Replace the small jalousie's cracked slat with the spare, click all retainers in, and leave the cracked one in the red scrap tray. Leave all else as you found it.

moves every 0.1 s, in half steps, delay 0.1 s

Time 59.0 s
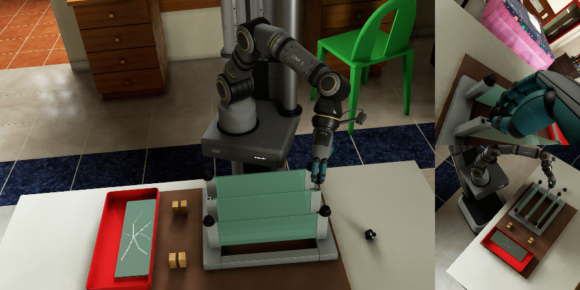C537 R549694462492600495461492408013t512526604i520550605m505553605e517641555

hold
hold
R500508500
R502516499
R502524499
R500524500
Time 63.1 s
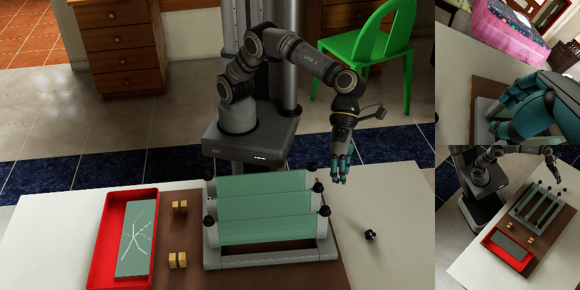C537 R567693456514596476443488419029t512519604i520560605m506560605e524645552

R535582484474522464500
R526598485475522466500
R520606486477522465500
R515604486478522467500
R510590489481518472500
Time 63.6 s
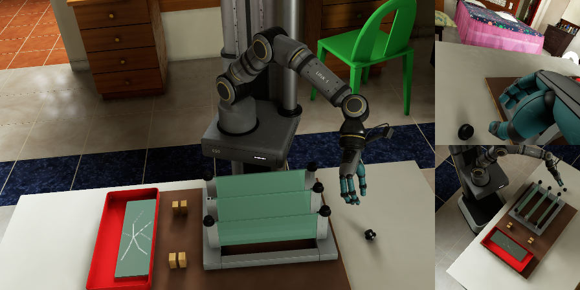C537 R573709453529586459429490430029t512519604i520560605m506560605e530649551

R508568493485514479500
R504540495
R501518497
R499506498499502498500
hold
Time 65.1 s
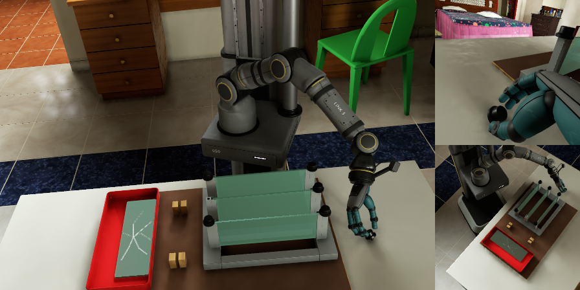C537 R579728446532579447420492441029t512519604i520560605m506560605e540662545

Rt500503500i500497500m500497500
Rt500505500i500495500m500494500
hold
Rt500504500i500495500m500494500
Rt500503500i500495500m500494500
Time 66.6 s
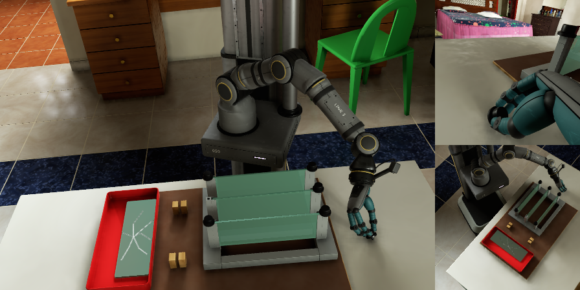C537 R579728447532579447420492441014t513525604i520549606m505552606e539662545

R494456506
R494458506
R496470505
hold
hold
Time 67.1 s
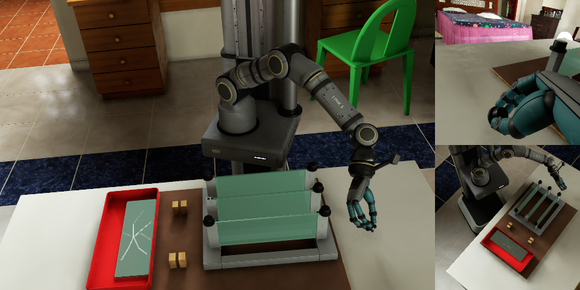C537 R578721447532579447420492441013t512524604i520549605m505552605e537658547

hold
R492472502504498502500
R485442507507494508500
R477404512510490513500
R471382513513486518500
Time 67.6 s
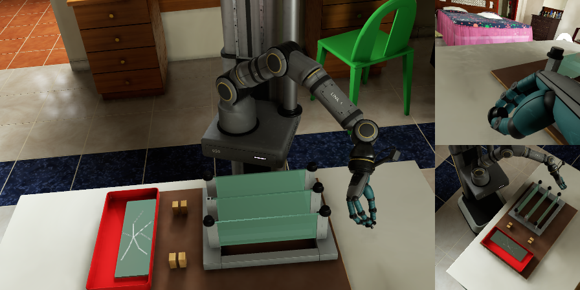C537 R577716448531580449421492439013t512524604i520549605m505552605e535654548

R464370514516484519500
R454370516517484520500
R431390518518482522500
R405416517516482523500
R382450513515484521500
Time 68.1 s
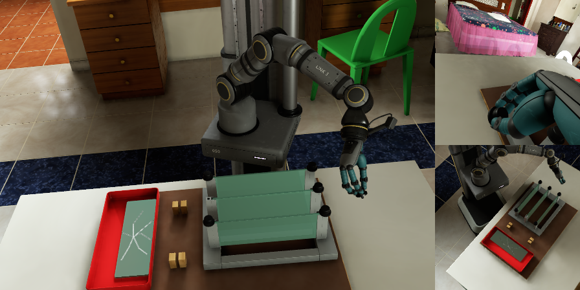C537 R566690452523590463431488428013t512524604i520549605m505552605e524645553

R369474511514486520500t501512496m500493497
R365492511515486517500t501514496i498494498m500492497
R360498512515486517500t501516495i498493497m500491496
R360498512515486517500
R359498510514486520500t501515495
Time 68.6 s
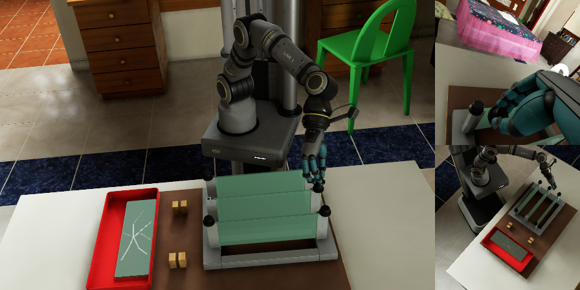C537 R541687454516595473440488421013t512525604i520548605m506552605e512637560

R360498512514486520500
R360500512513488518500
R360500512515488517500
R362500511515488517500
R362498511515486517500
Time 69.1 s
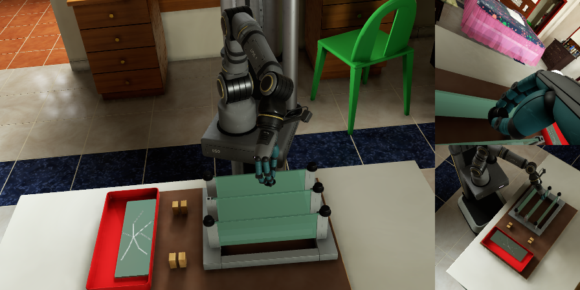C537 R510687457505599484450489414013t512525604i520548605m506552605e504634565

R362500511513486518500
R363504510513486518500
R375510510513488518500
R407524505511490514500
R440534501508492509500
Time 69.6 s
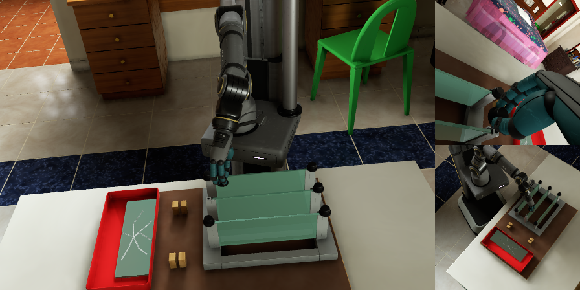C537 R484689459494600493459492409013t512525604i520548605m506552605e500634565

R471532499
R490520499502498503500t501510497i500497499m499493497
hold
R500500500
Rt501511497
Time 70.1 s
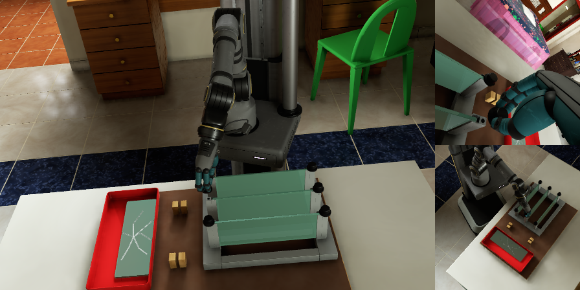C537 R480693459491600495461492408013t512524604i520549605m505552605e499635564

hold
hold
hold
R499500498
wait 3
R500508500
R500518500
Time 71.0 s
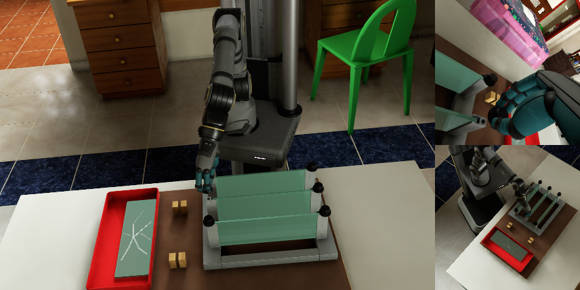C537 R481693459491600495461492408013t512524604i520549605m505552605e499635564

R500526500
R499526498
R499522498
R499518498
R500512500
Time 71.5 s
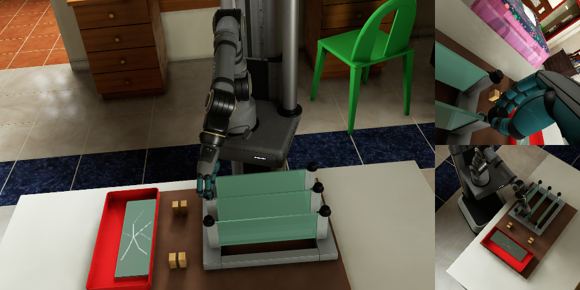C537 R481698459491600495461492408013t512524604i520549605m505552605e500635563

hold
hold
hold
R498508501
R498514501
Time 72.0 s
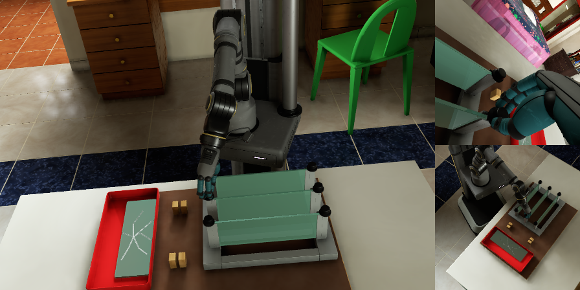C537 R481699459491600495461492408013t512524604i520549605m505552605e500635562

R498518501
R500518500
R500516500t501512497i499496498m500492496
R500518500t501513497i499495499m500490496
Rt502514496i498494498
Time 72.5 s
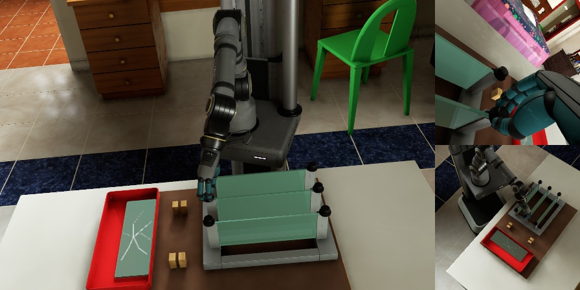C537 R481701459491599494461491408013t512525604i520549605m506552605e500635562

Rm499490496
R500508500
R500498500
R498494501
R498490501
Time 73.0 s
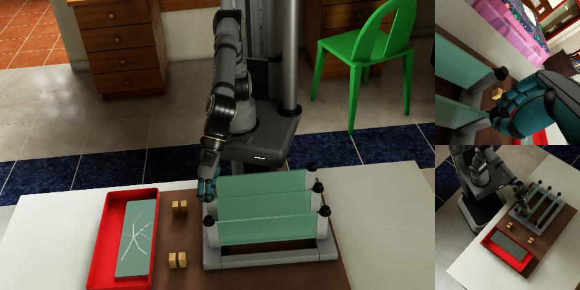C537 R481700459491600495461492408013t512525604i520549605m505552605e500635562

hold
Rt502512497
Rt502514496m500489495
hold
R500494500
hold
R500496500t501507498i500497499m500494498
R500498500t500501500i500501500m499500500
R500486500t500499500m500501500
R498462501t500499500i500502500m500502500
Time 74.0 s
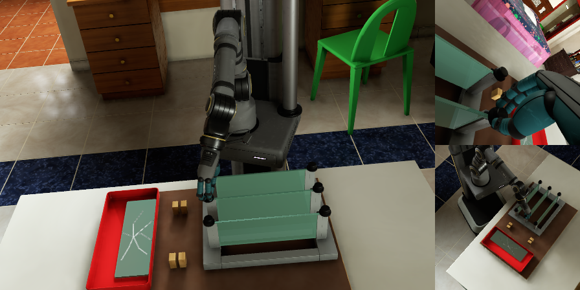C537 R481700459491600495461492408016t511524604i520550605m504553606e500635562

R500438512495498496500t500501500i499500500m500500499
R501426532489494490500t500499500i500504500m500502500
R502424555481490481500t501493500i500510500m500507500
R503428575475486473500t501487500i501516500m501513500
R504434584472484468500t501483500i500518500m501516500
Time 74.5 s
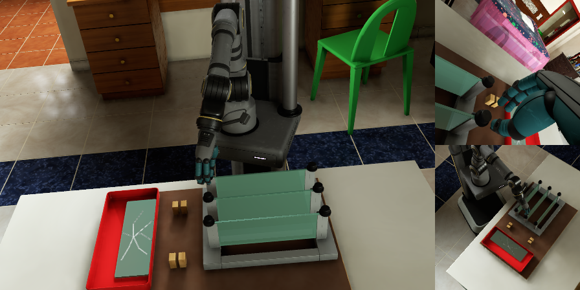C537 R482686465500599486465487407029t512518604i520559605m505560605e499632574

R506440587469484467500t500481500i500519500m501518500
R505448579473486470500t500482500i500516500m500517500
R503460563478488476500t500489500i500512500
R501472544485492483500
R500486523
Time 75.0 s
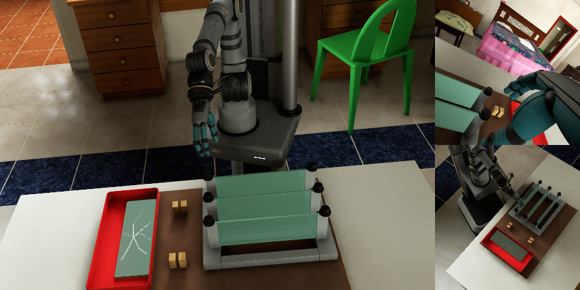C537 R483675480521593469470476408074t512496605i520583605m505582606e498632595

hold
hold
hold
hold
hold
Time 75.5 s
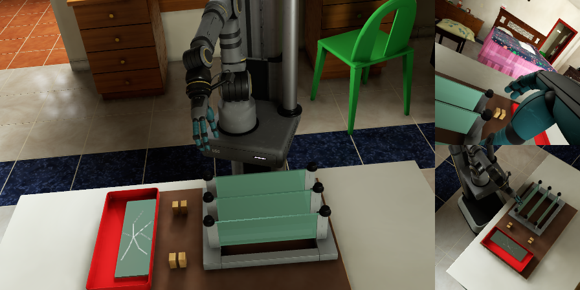C537 R484675481522592468470476408074t512496605i520583605m505582605e498633596

hold
hold
hold
hold
hold
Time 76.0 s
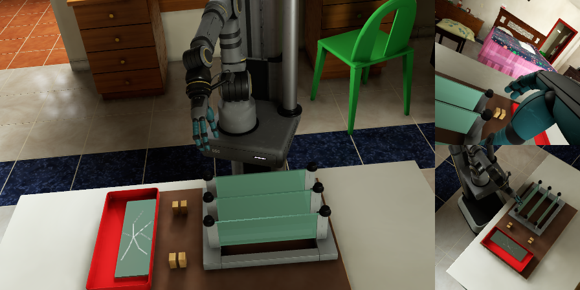C537 R484675481522592468470476408074t512496605i520583605m505582605e498633596

done
